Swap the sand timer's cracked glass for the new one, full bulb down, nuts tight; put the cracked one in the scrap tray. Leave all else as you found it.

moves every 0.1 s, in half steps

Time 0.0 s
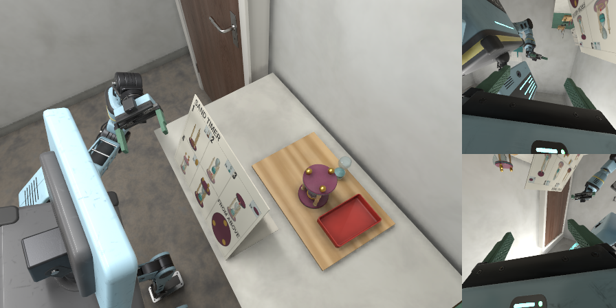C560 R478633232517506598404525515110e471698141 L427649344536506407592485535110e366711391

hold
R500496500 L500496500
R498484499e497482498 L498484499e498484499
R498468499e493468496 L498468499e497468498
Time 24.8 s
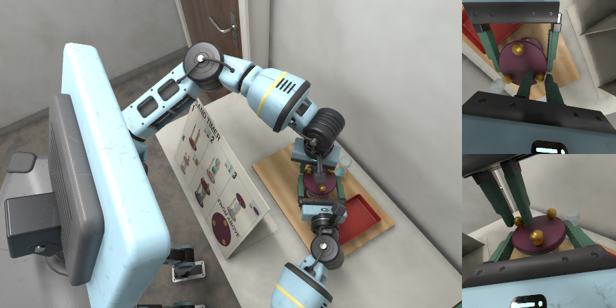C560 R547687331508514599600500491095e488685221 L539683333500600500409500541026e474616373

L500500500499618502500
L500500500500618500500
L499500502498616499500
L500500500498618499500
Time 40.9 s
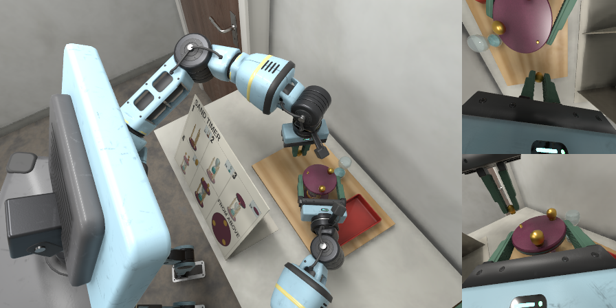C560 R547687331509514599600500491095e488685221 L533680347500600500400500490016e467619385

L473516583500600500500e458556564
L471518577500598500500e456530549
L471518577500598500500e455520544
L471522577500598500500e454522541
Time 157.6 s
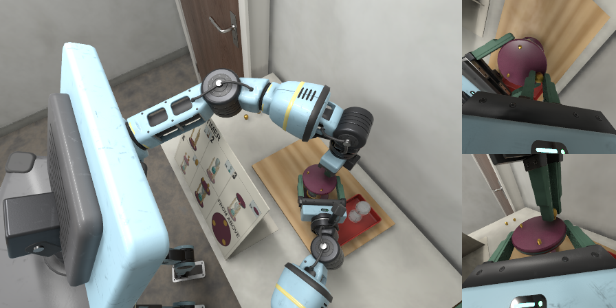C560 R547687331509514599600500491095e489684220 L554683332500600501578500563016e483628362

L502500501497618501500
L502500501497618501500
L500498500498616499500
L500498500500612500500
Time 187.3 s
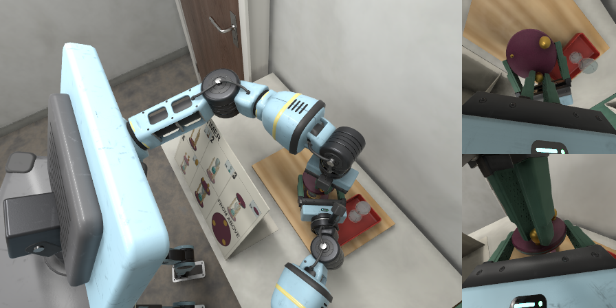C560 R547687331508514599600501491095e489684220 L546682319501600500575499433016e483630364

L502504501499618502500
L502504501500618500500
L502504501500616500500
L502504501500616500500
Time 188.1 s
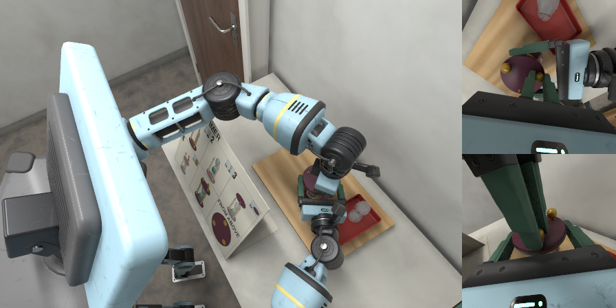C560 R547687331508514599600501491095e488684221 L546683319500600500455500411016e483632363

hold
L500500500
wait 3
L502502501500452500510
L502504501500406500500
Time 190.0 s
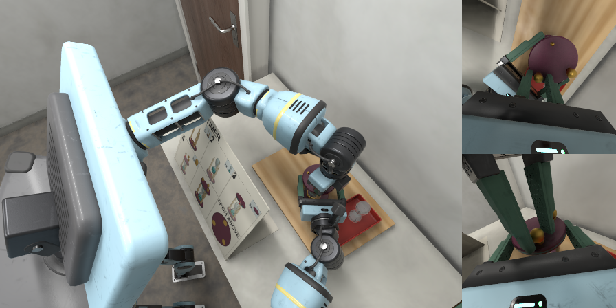C560 R547687331508514599600501491095e488684220 L546683319500600500571500571026e483628363

L500500500502384501500
L498500499502384501500
L500500500500382500500
L499500502501382498500
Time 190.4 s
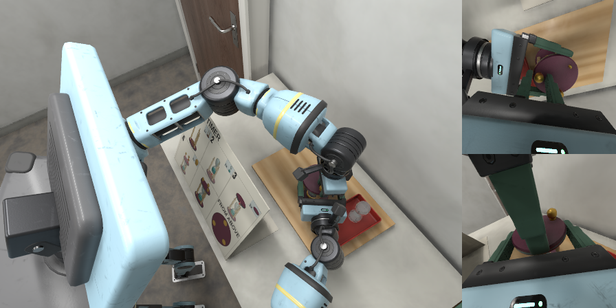C560 R547687331508514599600501491095e489684220 L546683319500600500489500599026e482626362

L499500502503384499500e497484496
L500500500500382500500
L501498498500382500500
L500502500500382500500
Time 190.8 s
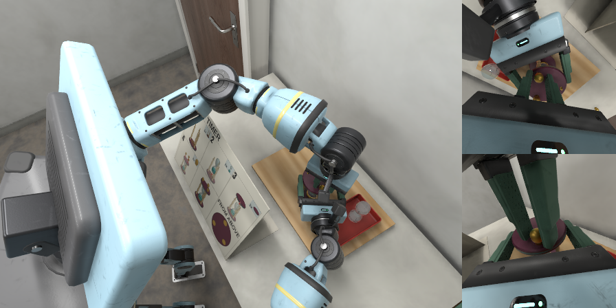C560 R547687331508514599600501491095e488684221 L546683319500600500416500554026e482623362

L500500500500382500500
L499500502502382501500
L500498500502428501483e497486492
L500500500500522500500
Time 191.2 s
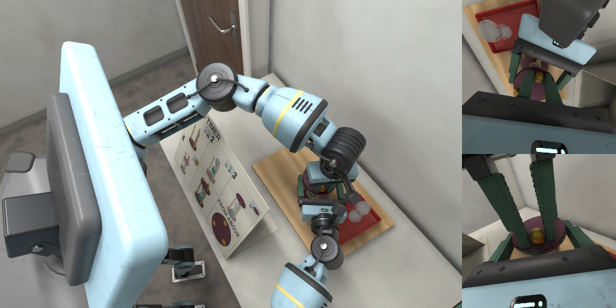C560 R547687331508514599600501491095e488684221 L546683319500600500400500495017e482621361

L500500500498592499500
L500500500498614499500
L500500500500618500500
L500500500500618500500
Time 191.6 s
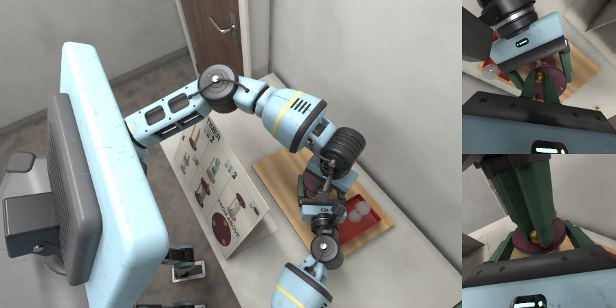C560 R547687330509514599600500491095e489684220 L546683319500600500431500572016e482624362

L500500500499618502500
L500500500499618502500
L500500500500618500500e502506501
L500500500500620500500
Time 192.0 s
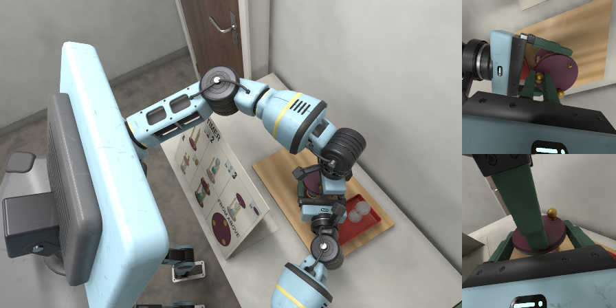C560 R547687331508514599600500491095e488684220 L546683319500600501514499599016e482626362

L500500500499616502500
L500500500499618502500
L500500500497616501500
L499500502497618501500e501502503
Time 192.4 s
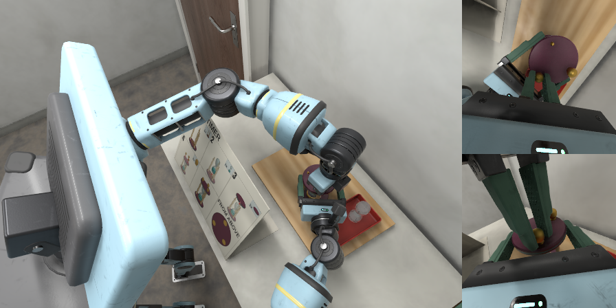C560 R547687331508514599600501491095e488684220 L546683319500600500586500552016e483628363

L499500502500618500500
L500500500500616500500
L502500501499612502500
L502500501499612502500
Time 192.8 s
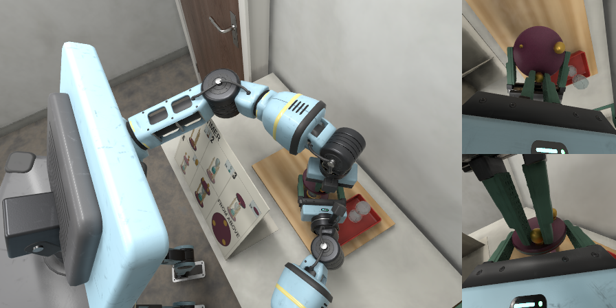C560 R547687331508514599600501491095e489684221 L546683319500600500595500468016e483629363

L499500502500612500500
L499500502500614500500
L502500501500612500500
L502500501499612502500e502502496
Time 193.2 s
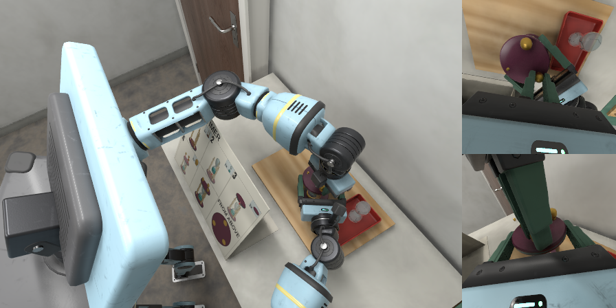C560 R547687331508514599600501492095e489684221 L546683319500600500537500407016e483631364

L502500501500612500500
L500500500498612499500
L500500500500606500500
L500500500500570500500
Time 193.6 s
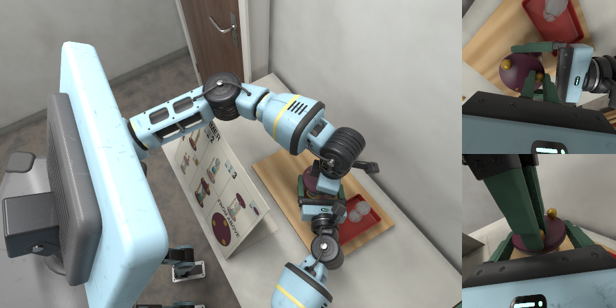C560 R547687331508514599600501491095e488684221 L546683319500600500460500408016e483632364

hold
hold
hold
L500500500500452500510
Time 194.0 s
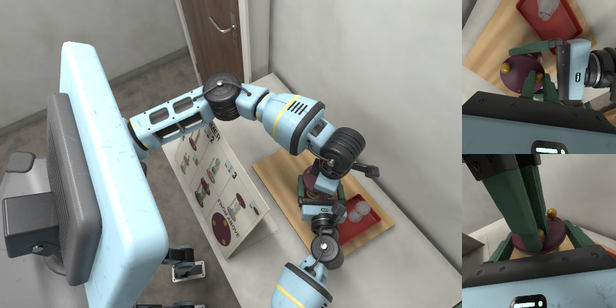C560 R547687331508514599600501491095e488684221 L546683319500600500459500409016e483633364

L500500500500406500500e497488501
L502500501500388500500
L500498500500388500500
L500500500500388500500
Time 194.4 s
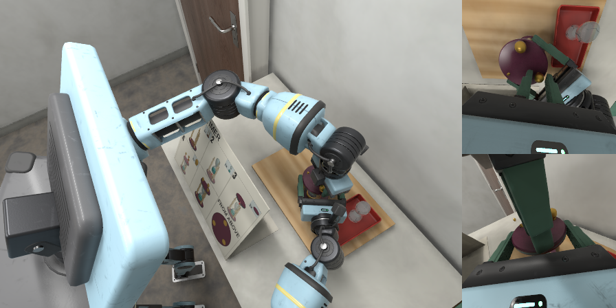C560 R547687331508514599600501491095e489684220 L546683319500600500541500409026e483631364

L500500500500388500500
L500500500500388500500
L500500500500388500500
L500500500501390498500
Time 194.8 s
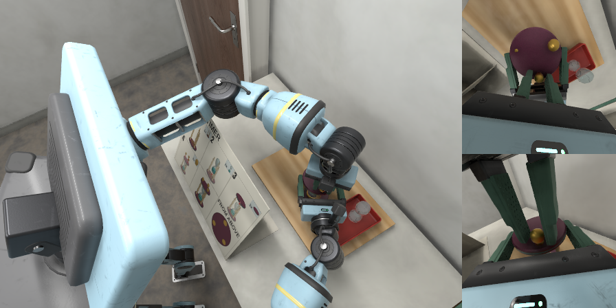C560 R547687331508514599600501491095e489684220 L546683319500600500596500471026e483630364

L500500500503388499500e500488496
L500500500502386501500
L500500500500384500500
L500502500500384500500
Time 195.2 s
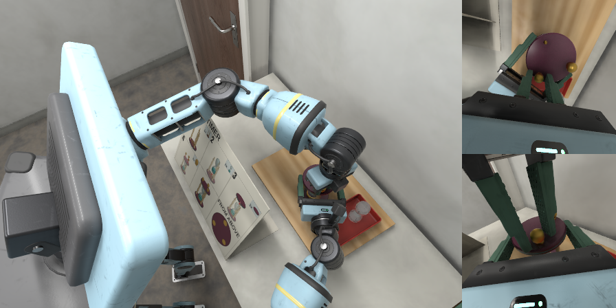C560 R547687331508514599600501491095e488684220 L546683319500600500584500554026e483628363

L500500500500382500500e500486496
L500500500501382498500
L500498500501382498500
L500500500500382500500
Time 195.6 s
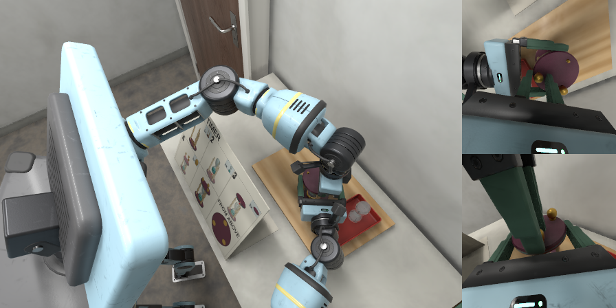C560 R547687331508514599600501491095e488684220 L546683319500600500510500600026e482626363

L500500500500382500500
L500500500502382501500
L500500500502382501500
L500500500500382500500e500486496
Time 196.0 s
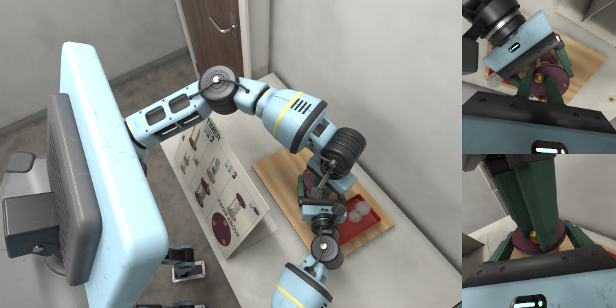C560 R547687331508514599600501491095e488684220 L546683319499600500428500569026e482625362

L500500500500382500500
L500500500500384500500
L500500500502382501500
L500500500502434501484
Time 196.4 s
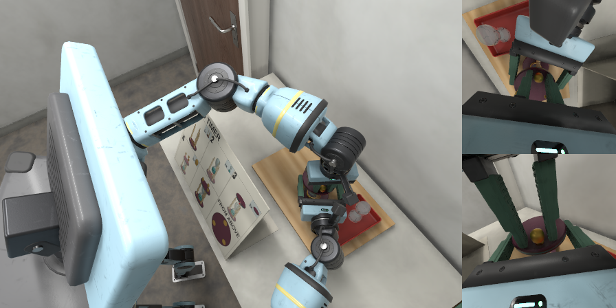C560 R547687331508514599600501491095e488684220 L546683319499600500400499492026e482622361

L502500501500532500500
L502500501498596499500
L500500500498616499500
L500500500500618500500e502506501
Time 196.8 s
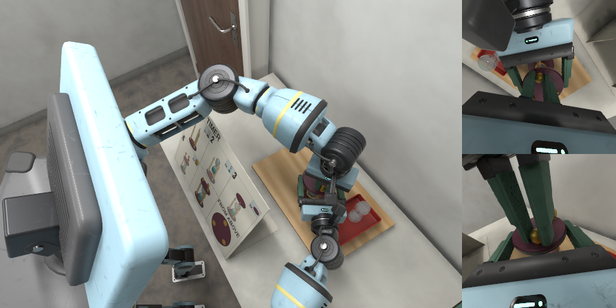C560 R547687331508514599600500491095e488684220 L546683319500600500418500557016e482624362

L500500500500620500500
L500500500500618500490
L500500500497618501500
L500500500497618501500
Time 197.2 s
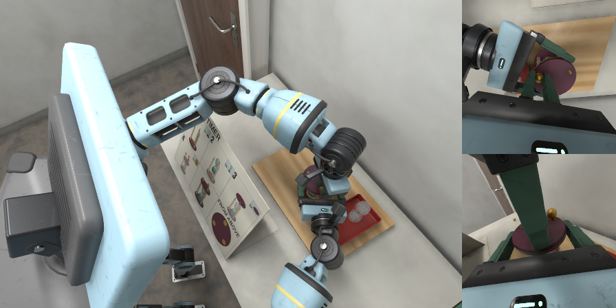C560 R547687331509514599600500491095e489684220 L546683319500600500493500600016e482626362

L500500500500620500500
L500500500500618500500e499502502
L500500500498618499500
L500500500497616501500
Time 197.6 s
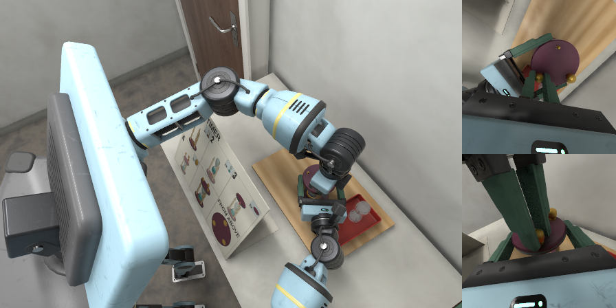C560 R547687331508514599600500491095e489684220 L546683319501600500574499568016e482627363

L500500500499618502500
L500500500499618502500
L500500500499614502500
L499500502499612502500
